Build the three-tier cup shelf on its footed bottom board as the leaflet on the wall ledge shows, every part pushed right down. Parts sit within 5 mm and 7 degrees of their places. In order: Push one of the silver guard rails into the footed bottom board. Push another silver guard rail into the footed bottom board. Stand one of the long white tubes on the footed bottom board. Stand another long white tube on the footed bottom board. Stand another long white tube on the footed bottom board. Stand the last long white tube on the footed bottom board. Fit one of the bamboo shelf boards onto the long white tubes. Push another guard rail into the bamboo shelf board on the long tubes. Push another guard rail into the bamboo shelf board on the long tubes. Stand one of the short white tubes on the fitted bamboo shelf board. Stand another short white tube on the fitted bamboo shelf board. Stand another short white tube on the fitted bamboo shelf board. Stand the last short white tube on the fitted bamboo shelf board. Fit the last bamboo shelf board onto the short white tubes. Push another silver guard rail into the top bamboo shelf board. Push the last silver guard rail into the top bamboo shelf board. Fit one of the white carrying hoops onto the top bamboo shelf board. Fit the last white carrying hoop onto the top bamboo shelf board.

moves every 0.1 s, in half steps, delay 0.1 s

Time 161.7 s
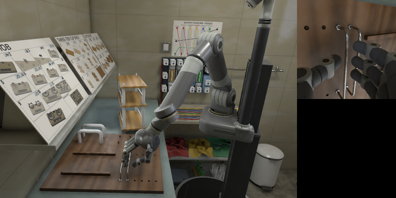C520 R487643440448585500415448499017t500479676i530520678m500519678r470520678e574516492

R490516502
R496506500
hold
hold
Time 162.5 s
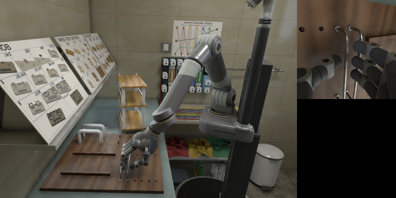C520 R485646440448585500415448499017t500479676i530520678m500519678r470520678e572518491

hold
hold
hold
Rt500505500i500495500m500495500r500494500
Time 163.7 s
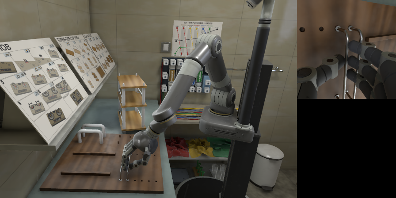C520 R485646440448585500415448499003t500485677i530512679m500512679r470511679e572518491

Rt500521489i500489495m500489495r500488495
R501486502
R499460503
R494436513
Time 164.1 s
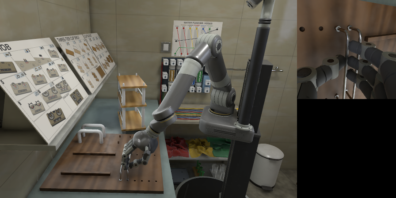C520 R485643440448585500415448499000t500487675i530511678m500511678r470510678e572517491

R489424531500498500500
R480418547
R476418557502496499500
R475418562502496499500
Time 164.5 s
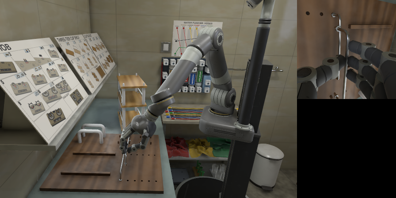C520 R482626448447585499415447498000t500487675i530511678m500511678r470510678e576510502

R475418562499496498500
R474416563499496498500
R474418563500496500500
R473420561500496500500
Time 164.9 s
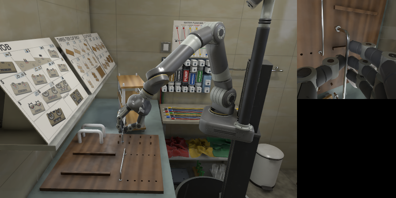C520 R476608462448585497415448495000t500487675i530511678m500511678r470510678e581504515

R474420563500496500500
R472420565500496500500
R473422567502496499500
R471424568501496497500
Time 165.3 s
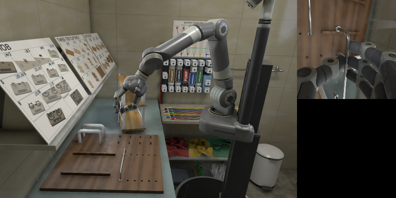C520 R470590476448585495415448492000t500487675i530511678m500511678r470510678e588500524

R470426570499496498500
R472430574500494500500
R472436580
R472446585500496500500
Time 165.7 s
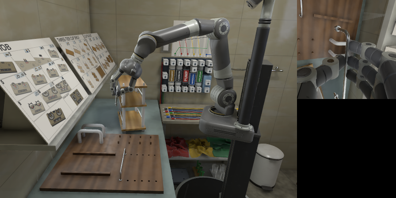C520 R464574492449586493415448489000t500487675i530511678m500511678r470510678e591498529

R472454591500496500500
R479462597500496500500
R487468600500496500500
R494474602500496500500
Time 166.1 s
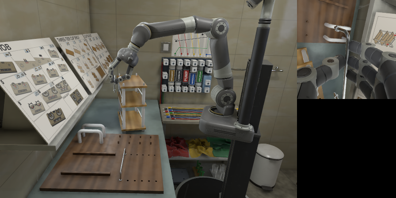C520 R459564512449586491416448486000t500487675i530511678m500511678r470510678e591498533

R497478605500496500500
R504484606502496499500
R506488605502496499500
R510490604500496500500
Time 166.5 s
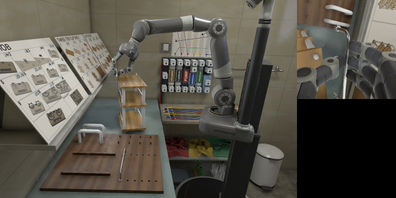C520 R459560536450586490416448483000t500487675i530511678m500511678r470510678e592498537

R510492606500496500500
R510502593500496500500
R507518571
R502530542
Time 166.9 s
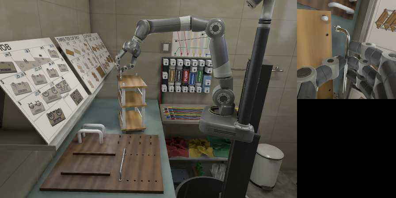C520 R461560557450586488417448480000t500487675i530511678m500511678r470510678e592498542

R500538517502500499500
R502532504
R502514499500500500500
R502502499
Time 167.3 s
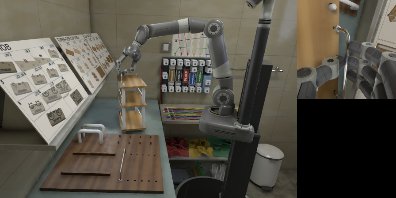C520 R461566561450586488417449480000t500487675i530511678m500511678r470510678e591499543

hold
hold
R498504501501498502500
R499508503500496504500
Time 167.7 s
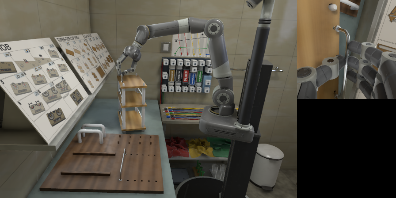C520 R461566561450586488417448480000t500487675i530511678m500511678r470510678e591499543

R499508503
R498506501501500502500
R497506499
R497506499
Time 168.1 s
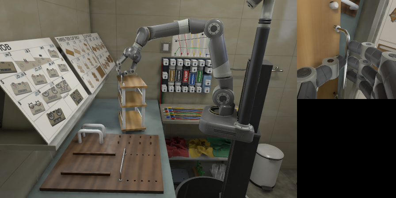C520 R461568561448585487418447479000t500487675i530511678m500511678r470510678e591499543

R500504500
hold
hold
R500504500
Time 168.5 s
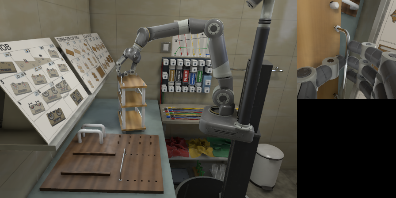C520 R461569561448585487418447479000t500487675i530511678m500511678r470510678e591499543

R500508500
R502510499
R503508501
R503506501
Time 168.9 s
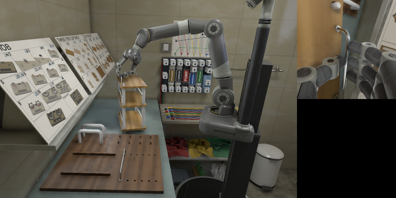C520 R461571561448585487418447479000t500487675i530511678m500511678r470510678e591499543

hold
R500502500
hold
Rt500514494i500492497m500491497r500491497
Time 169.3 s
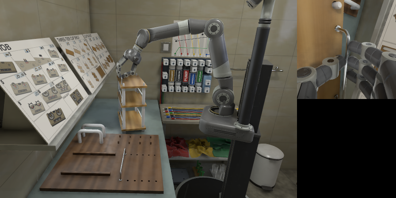C520 R461571561448585487418447479000t500487675i530511678m500511678r470510678e591499543

R500500500t500505498i500497499m500497499r500497499
Rt500499500i500501500m500501500r500501500
R500500500t500498500i500502500m500502500r500502500
Rt500497500i500503500m500503500r500503500
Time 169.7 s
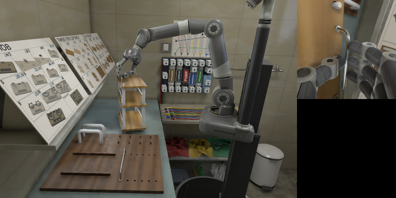C520 R461571561448585487418447479003t500485676i530513678m500512678r470511679e591499543

Rt500496500i500504500m500504500r500504500
Rt500493500i500506500m500507500r500507500
Rt500495500m500505500
R502494499
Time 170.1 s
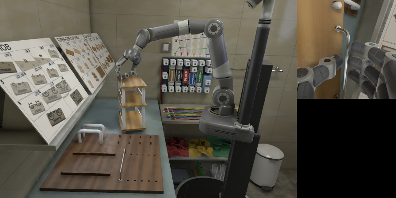C520 R461571561448585487418447479014t500480676i530517678m500517678r470517679e591499543

R515474500
R531456496
R536460462500502500500
R529482423499504498500
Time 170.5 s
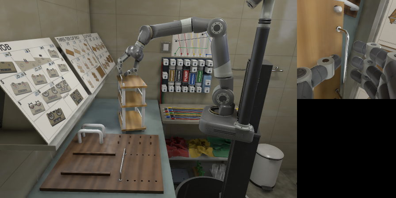C520 R465565560448584488418446479017t500479676i530519678m500519678r470519679e595498542

R522502400499504498500
R519516397500506500500
R518528400500506500500
R516538401500504500500
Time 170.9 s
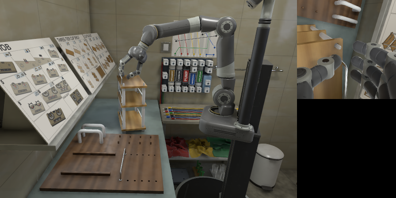C520 R470566539448584489417447482017t500479676i530519678m500519678r470519679e603496537

R515546403500504500500
R516548407499506498500
R517552409499506498500
R515556410500504500500
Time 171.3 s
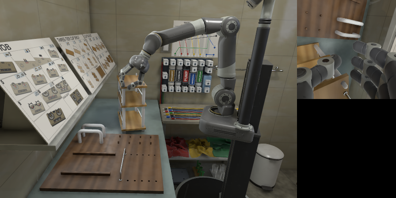C520 R474576517448585491416447486017t500479676i530519678m500519678r470519679e606496534

R513558410500504500500
R515558410500506500500
R513558410500506500500
R514560412500504500500
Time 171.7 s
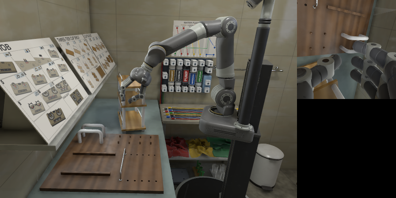C520 R477589497448585494416447489017t500479676i530519678m500519678r470519679e602496532

R512560413500504500500
R512560413498506501500
R511560411498506501500
R511562411500504500500
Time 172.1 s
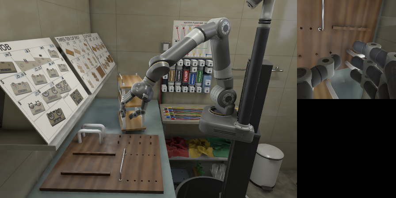C520 R480603478448585496415447493017t500479676i530519678m500519678r470519679e592498528

R508562413500504500500
R507564415498506501500
R507566417498506501500
R506564418500504500500
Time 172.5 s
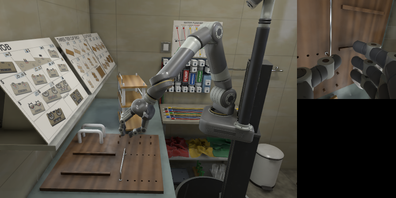C520 R481617458448585498415448496017t500479676i530519678m500519678r470519679e580504518

R504564421500504500500
R504566429498504501500
R503562454498502501500
R503552480
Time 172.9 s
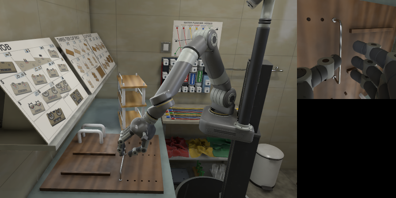C520 R482632442448586500414448499017t500479676i530519678m500519678r470519679e570512504

R500528496
hold
R501498502
hold
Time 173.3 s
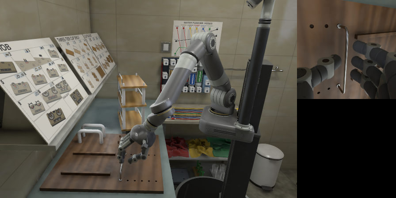C520 R482637440448585500415448499017t500479676i530519678m500519678r470519679e567516500

R498502501
R492512501500502500500
R486522502
R483528500
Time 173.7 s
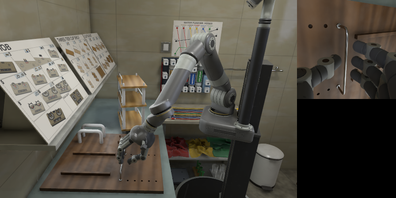C520 R481639440448585500415448500017t500479676i530519678m500519678r470519679e567517499

R485526500501500502500
R487522501
R487520501
R492512501
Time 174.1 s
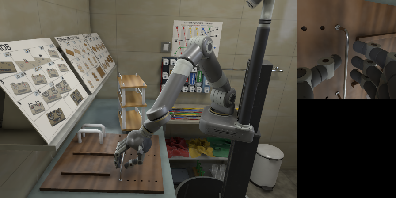C520 R478645440447585500415447500017t500479676i530519678m500519678r470519679e563520496

R498504501
hold
hold
Rt500504500i500496500m500495500r500494499
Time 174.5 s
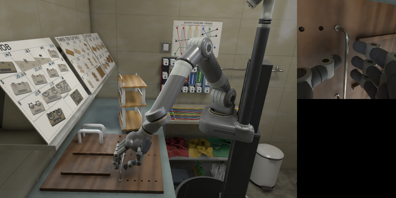C520 R477646440447585500415447500017t500479676i530519678m500519678r470519679e563521496

Rt500505500i500495500
Ri500495500m500494500r500494500
Rt500505500i500495500m500494500r500495500
Rt500505500i500495500m500494500r500495500
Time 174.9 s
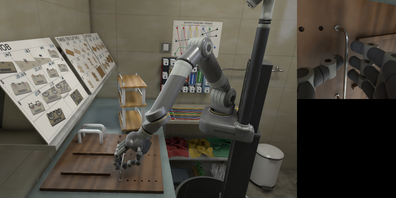C520 R477646440447585500415447500008t500483676i530515678m500514678r470513678e563521496

Ri500495500m500494500r500495500
Rt500499500i500495500m500499499r500499500
Rt500504498i500498499m500497498r500498499
Rt500512495i500495498m500493497r500494497
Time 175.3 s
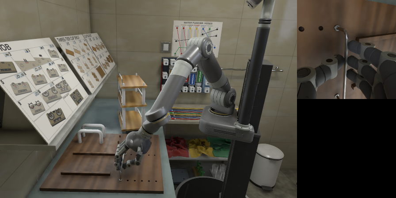C520 R477646440447585500415447500004t500484676i530510679m500511679r470511679e563521496

Rt500520491i500492496m500489496r500490496
R500496500t500521489i500490495m500488495r500489495
R501472502t500520490
R502446506
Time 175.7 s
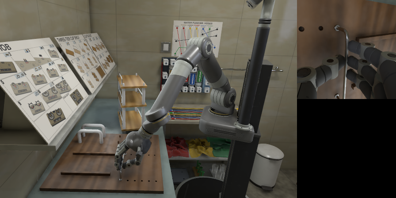C520 R477645440447585500415447500000t500486675i530510678m500510678r470510678e563521496

R506426519499498498500m500488495
R508418536498498496500
R511412547498496494500
R513410553498496494500
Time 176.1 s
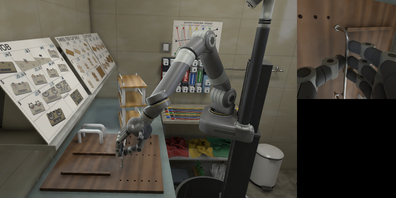C520 R479628446448586499414448499000t500486675i530510678m500510678r470510678e568513504

R514408555498496494500
R514410555500496494500
R512410556500496494500
R513410558500496494500
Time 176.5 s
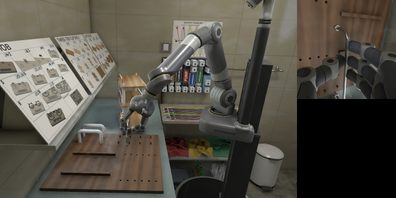C520 R482608458451587496413451497000t500487675i530510678m500510678r470510678e579504518

R513412559500496494500
R514414561498496494500
R513416564498496494500
R514418568500496494500
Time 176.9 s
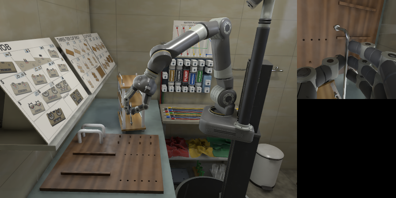C520 R485589471455589493411454495000t500487675i530510678m500510678r470510678e593498527

R512422573500496494500
R511424575
R511430580498496496500
R513436585
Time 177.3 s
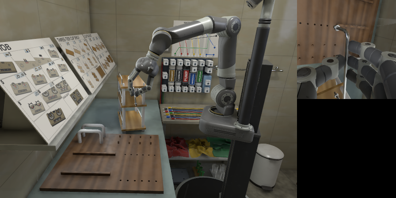C520 R488572487457590491410457492000t500487675i530510678m500510678r470510678e606496531

R511444591499496498500
R510452595502496499500
R510460599502496499500
R509466602501496502500
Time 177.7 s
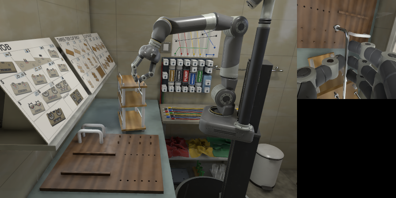C520 R490560507458590489410457489000t500487675i530510678m500510678r470510678e616495533

R507474603501496502500
R508480605502496504500
R508490605502498504500
R508498605504498505500
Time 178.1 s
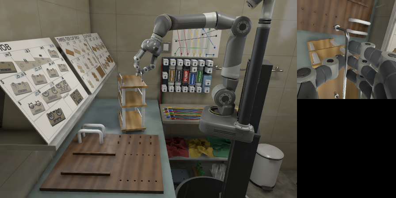C520 R492555530456589488412455486000t500487675i530510678m500510678r470510678e621495533

R506504605504496505500
R506508605502496506500
R506512605503496507500
R506514601503498507500
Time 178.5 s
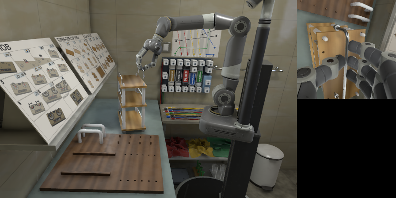C520 R494556554453587488415451483000t500487675i530510678m500510678r470510678e622495535

R506524578504498505500
R504536552503498503500
R502542525
R501538508
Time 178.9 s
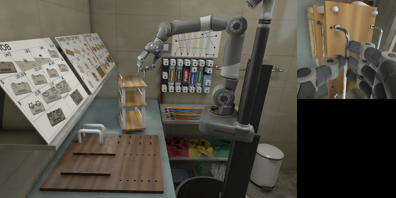C520 R495562569450586488417449480000t500487675i530510678m500510678r470510678e619495536

R500522500
hold
hold
R498504501500500504500
